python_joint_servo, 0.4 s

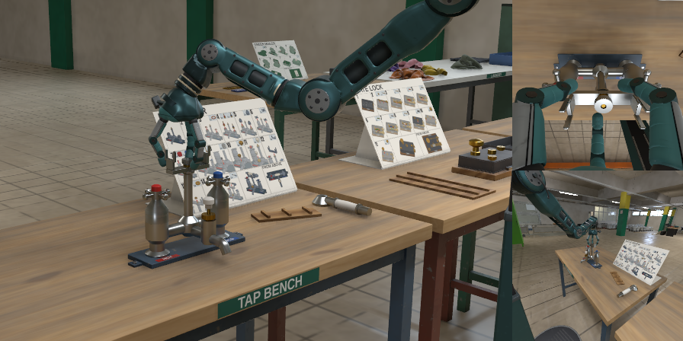R joints -6 42 73 21 -81 149, 640 102 1075, 0 -1 -100, -77 -64 0, 66, tips 0 -41 152, 36 21 152, -35 20 152. Torso joints 825. Base. Camera -235 1568 1465, 41 -88 -24, -90 -43 1
arm.servo_j([-0.107, 0.732, 1.273, 0.368, -1.405, 2.603])
arm.gripper.move(0.066)
arm.move_thumb(0.000, -0.041, 0.152)
arm.move_index(0.036, 0.021, 0.152)
arm.move_middle(-0.035, 0.020, 0.152)
torso.move(0.825)
base.move(0.000, 0.000, 0.000)

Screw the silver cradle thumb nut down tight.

arm.servo_j([-0.100, 0.723, 1.290, 0.373, -1.418, 2.602])
arm.move_middle(-0.035, 0.020, 0.153)
